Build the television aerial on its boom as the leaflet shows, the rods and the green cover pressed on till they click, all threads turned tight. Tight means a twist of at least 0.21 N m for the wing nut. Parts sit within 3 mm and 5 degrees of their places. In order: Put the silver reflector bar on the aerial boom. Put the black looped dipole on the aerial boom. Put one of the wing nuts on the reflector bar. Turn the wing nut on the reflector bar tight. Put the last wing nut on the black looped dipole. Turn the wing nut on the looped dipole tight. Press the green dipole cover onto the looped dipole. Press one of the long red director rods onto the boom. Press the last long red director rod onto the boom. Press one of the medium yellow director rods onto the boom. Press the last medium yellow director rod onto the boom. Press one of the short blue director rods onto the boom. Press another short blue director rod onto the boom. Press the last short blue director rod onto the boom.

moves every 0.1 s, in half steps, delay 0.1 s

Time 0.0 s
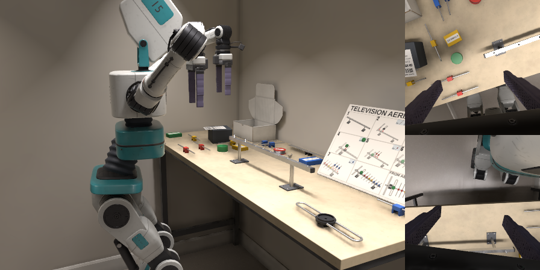C512 R493545590500600500477500597128e491491516 L523542665500600500523500403128e472491718

hold
B500500503
B501500512
B503500525
R501500502 B504500537
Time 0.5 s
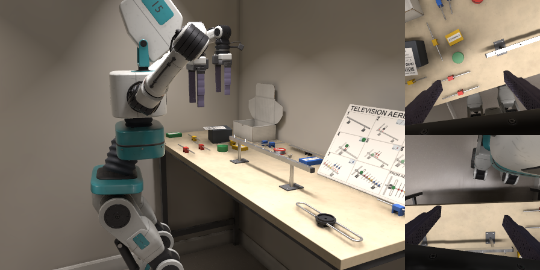C512 R494545591500600500475500597128e492491517 L522542667500600500525500403128e471491719

B505500548
L499500503 B506500557
B507501565
R501500502 B508501571
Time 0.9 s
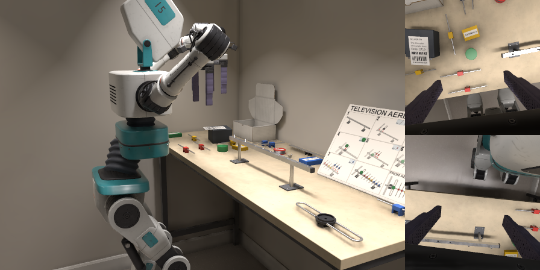C512 R500545603500600500460500592128e508491528 L515542683500600500540500408128e458491725

B508501575
L498500501 B508500576
B508500575
B508500573
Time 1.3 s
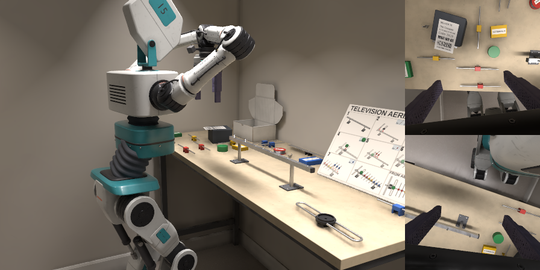C512 R505545623500600500440500580128e529491551 L502542704500600500560500420128e437491732

B507501568
B506501562
B506500553
L502500499 B505500543
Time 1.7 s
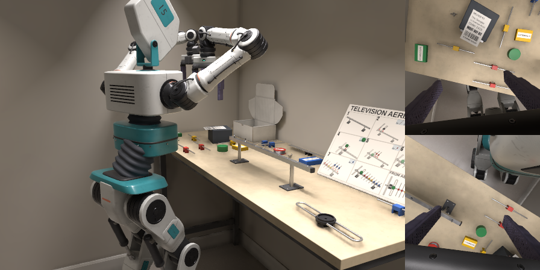C512 R505545640500600500426500567128e544491575 L486542719500600500575500433128e416491733

B503500532
B502500521
R499500498 L499498498
R501500497
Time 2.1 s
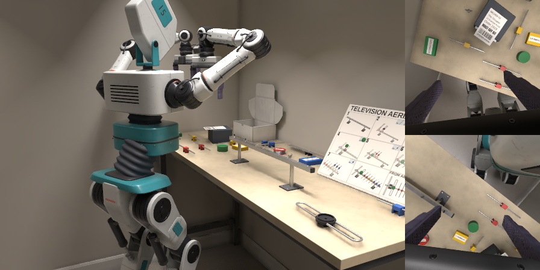C512 R504545647500600500420500560128e550491589 L478542724500600500580500440128e406491732

hold
L502500499
hold
hold
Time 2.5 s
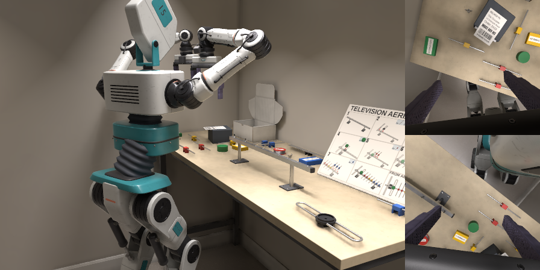C512 R504545647500600500420500560128e550491589 L479542724500600500580500440128e406491732

hold
hold
R521510501500510500460
R547522502500524500460
R578534502501540497460
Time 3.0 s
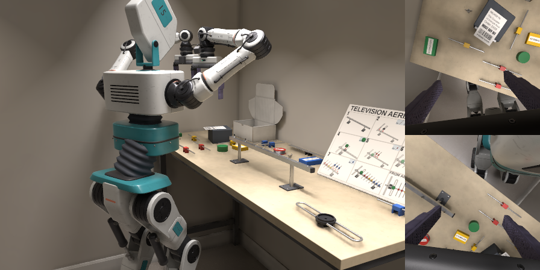C512 R506546647500600500422500563128e550492588 L479542724500600500580500440128e406491732

R602544505501552497500
R611550504503556497460e518552458
R613550504503556495460e513548462
R613548505503556495468e511544469
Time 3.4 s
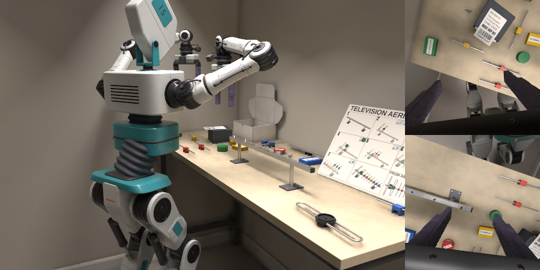C512 R526555648501600501449500586076e555503580 L479542724500600500580500440128e406491732

R613548505503558497500
R615550505503558497500
R615550505503558495500
R613548505504558494500
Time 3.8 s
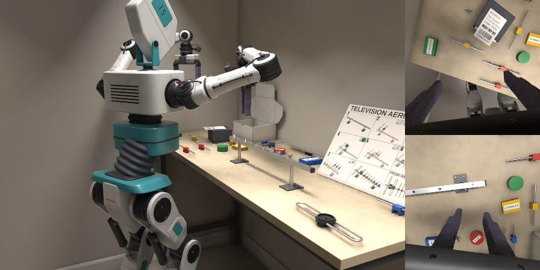C512 R550566649502600501489499599044e557512574 L479542724500600500580500440128e406491732

R614548507505556496500
R615550505505556496500e504510507
R616550507505558496500e507508515
R616548507504558494500e512518524
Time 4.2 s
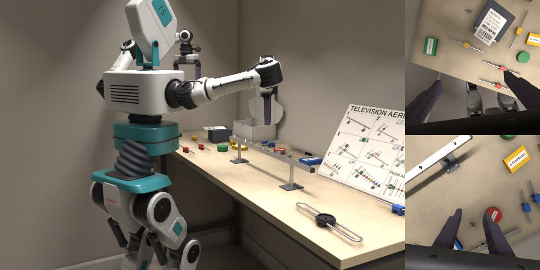C512 R575577649504600502532497595044e559517575 L479542724500600500580500440128e406491732

R615548505505556496500e512514530
R614548507507556496500
R614548507507558496500
R614552507505556496500
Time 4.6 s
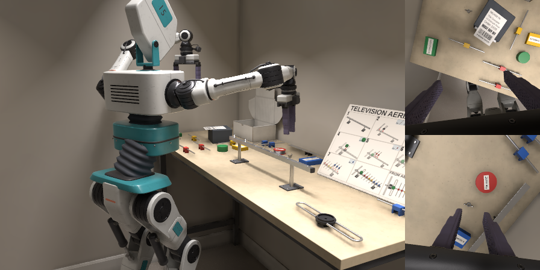C512 R599587650507600503568493573044e561519581 L479542724500600500580500440128e406491732

R607554507507552496500
R582548507507540496500
R552538504505526496500
R527522504503512497500
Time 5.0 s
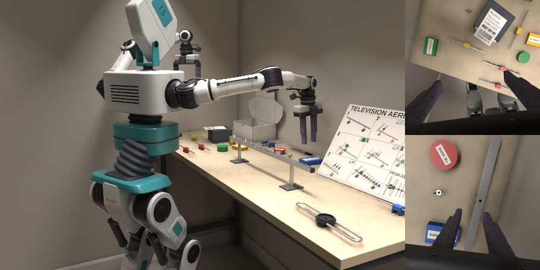C512 R621599651508600503590491542044e564523594 L479542724500600500580500440128e406491732

R510506505501504497500
hold
hold
R500500500
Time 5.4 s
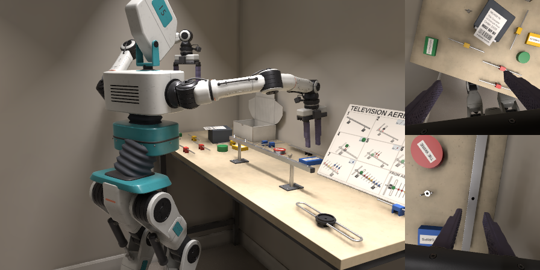C512 R624602651510599504592490537044e564525597 L479542724500600500580500440128e406491732

hold
R500506500
R501516502
R501532502
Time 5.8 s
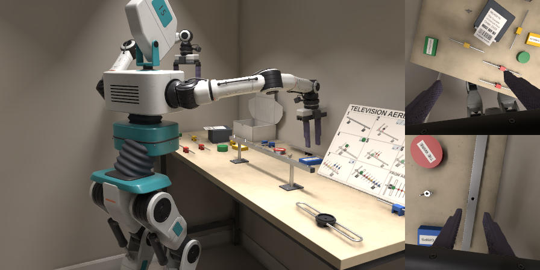C512 R624602651510599504592489537044e564525597 L479542724500600500580500440128e406491732

R501544502500498500500
R503544501
R500536500
R498522501
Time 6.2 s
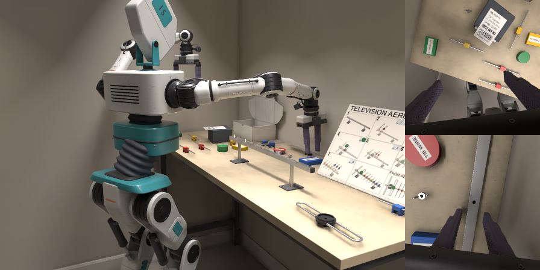C512 R624610652510599504592489538044e564528598 L479542724500600500580500440128e406491732

R500508500
R500502500
hold
hold
R500500500500500500460
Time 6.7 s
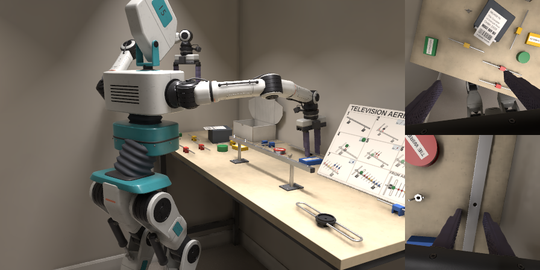C512 R624613652510599504592489538044e565530598 L479542724500600500580500440128e406491732

R500500500500500500460
R500500500500500500460
hold
R500500500500500500462
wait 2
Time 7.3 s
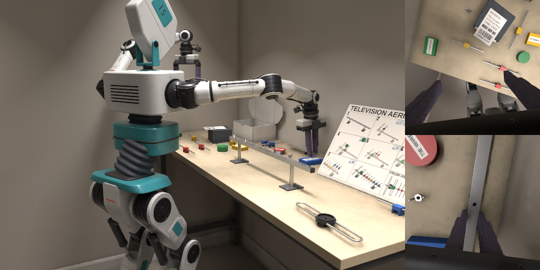C512 R624613652510599504592489538021e565530598 L479542724500600500580500440128e406491732

hold
R500488500
R500466500
R485442499498492501500
R459422496498478501500e494458462
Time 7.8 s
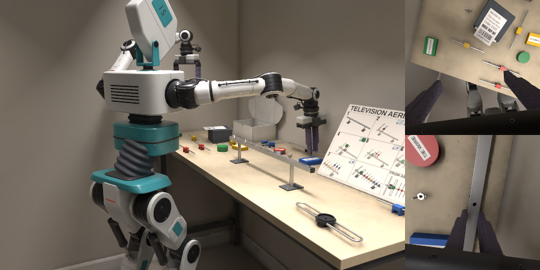C512 R624608652510599504592489539021e564528598 L479542724500600500580500440128e406491732

R431422495497462503500
R406440495495450504500
R393456495495442504500
R387462495495438504500
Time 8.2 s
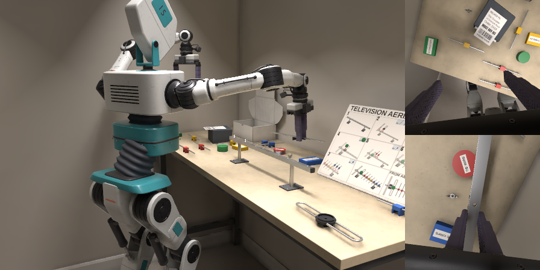C512 R608594651508600504575491565021e563521587 L479542724500600500580500440128e406491732

R386462493496438506500
R386464493497438505500
R387464495497438505500
R385466495497438505500
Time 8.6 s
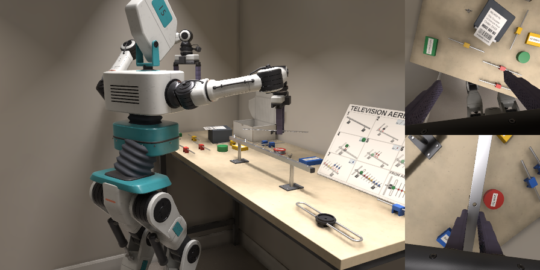C512 R583586650505600505538493592021e560522575 L479542724500600500580500440128e406491732

R382470494497438505500e493492483
R382476494499436503500
R382486494499436503500
R382498494499436504500
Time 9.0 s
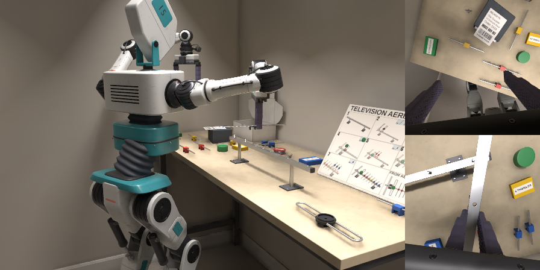C512 R558579649502600506492495600021e558521570 L479542724500600500580500440128e406491732

R401514494499446504500
R438532497499466504500
R470532499499484504500
R489518499501494504500
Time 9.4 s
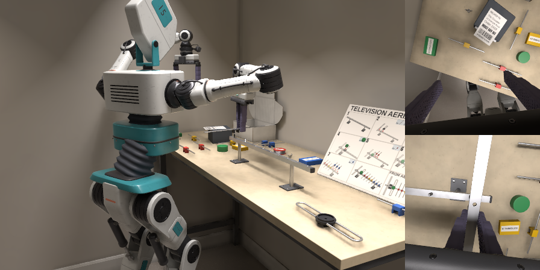C512 R541584648498600505460495592021e559521571 L479542724500600500580500440128e406491732

hold
hold
hold
R501502502
R499506504504500501500
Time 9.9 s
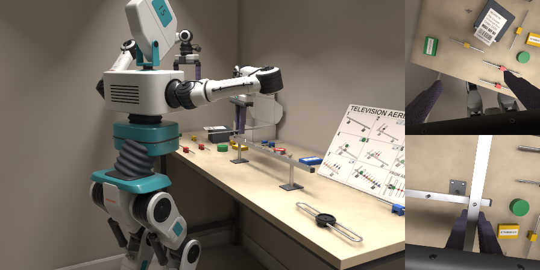C512 R540585648497600506459494591021e559522570 L479542724500600500580500440128e406491732

R499508504
R500510500
R500510500
R500512500
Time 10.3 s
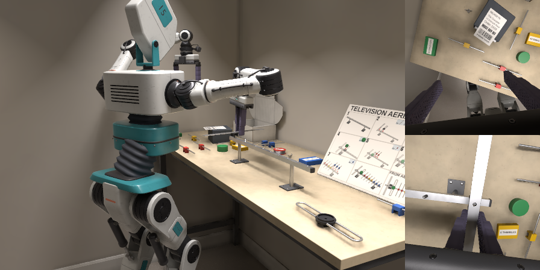C512 R540587648497600508459492591021e558523570 L479542724500600500580500440128e406491732

R500512500
R500510500
R500510500
R500512500
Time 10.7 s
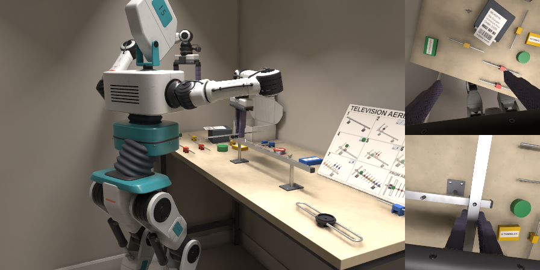C512 R540589648497600508459492591021e558524570 L479542724500600500580500440128e406491732

R500510500
R500508500
hold
R500502500
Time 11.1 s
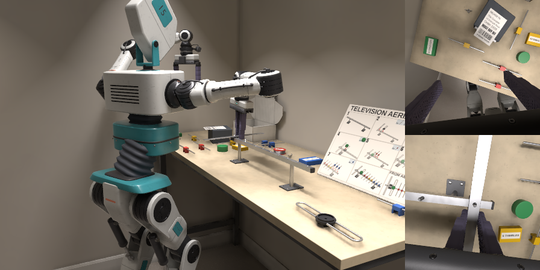C512 R540591648497600508459492591021e559525570 L479542724500600500580500440128e406491732

hold
hold
R500502500500500500531
hold
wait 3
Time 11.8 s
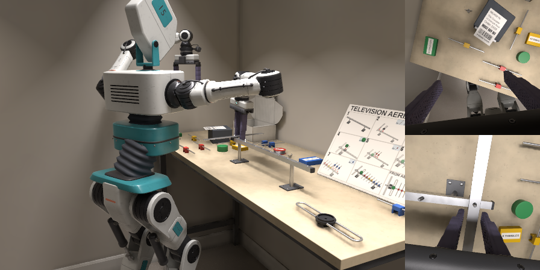C512 R540591648497600508459492591046e559525570 L479542724500600500580500440128e406491732

hold
R500488500
R500466500
R500450500e497482499
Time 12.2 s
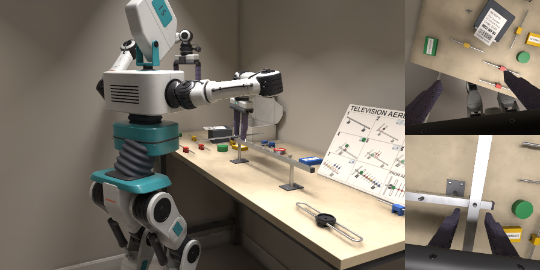C512 R540591648497600508459492591052e559525569 L479542724500600500580500440128e406491732

R500444500e497478503
R500458500500500500500e497484505
R500482500
R500496500
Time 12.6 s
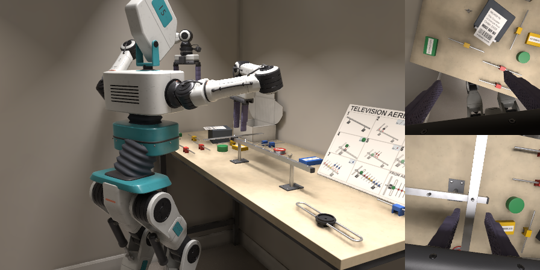C512 R540580648497600508459492591052e558521570 L479542724500600500580500440128e406491732

hold
hold
B496500495
B486500482
B473501465
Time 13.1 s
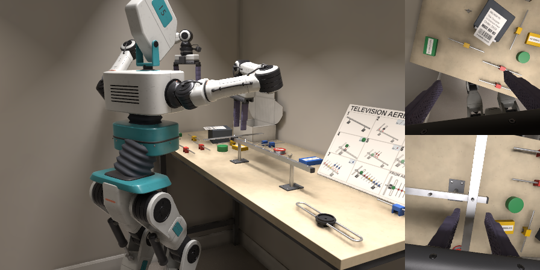C512 R540580647497600508460492591052e557521569 L479542723500600500580500439128e406491732

R498498494 L500496494 B461502450
R498498494 B453502441
B451502439
B455502443
